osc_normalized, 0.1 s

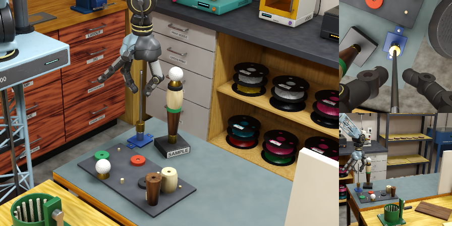R 593 148 1072, -1 0 -100, -97 -23 1, 19, tips 0 -22 176, 30 122 160, 0 20 178, -30 125 157. Base. Camera 1508 -875 1760, -54 69 -49, 77 63 4

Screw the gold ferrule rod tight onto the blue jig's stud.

[0.000, 0.000, 0.000, 0.000, 0.000, 0.000, 0.86, 0.000, 0.018, 0.000, 0.000, 0.000, 0.000, 0.000, -0.019, 0.000, 0.000, 0.000, 0.000, 0.000, 0.000, 0.000]
